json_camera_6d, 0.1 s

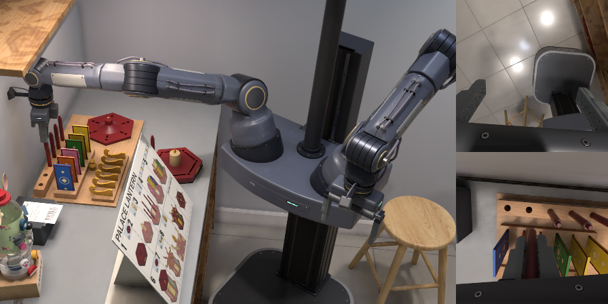R -555 -47 1802, -11 78 61, -9 -62 78, 12. L 281 175 1390, -5 78 62, -82 -39 43, 110. Base. Camera 1292, 5 -78 -62
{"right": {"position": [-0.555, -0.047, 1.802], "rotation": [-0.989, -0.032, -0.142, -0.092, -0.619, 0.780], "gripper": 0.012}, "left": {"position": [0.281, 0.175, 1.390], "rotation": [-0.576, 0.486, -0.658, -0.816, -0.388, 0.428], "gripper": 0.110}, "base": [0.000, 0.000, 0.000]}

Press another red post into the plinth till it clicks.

{"right": {"position": [-0.532, -0.071, 1.796], "rotation": [-0.990, -0.029, -0.140, -0.092, -0.619, 0.780], "gripper": 0.000}, "left": {"position": [0.281, 0.175, 1.390], "rotation": [-0.576, 0.484, -0.659, -0.816, -0.389, 0.428], "gripper": 0.110}, "base": [0.000, 0.000, 0.000]}
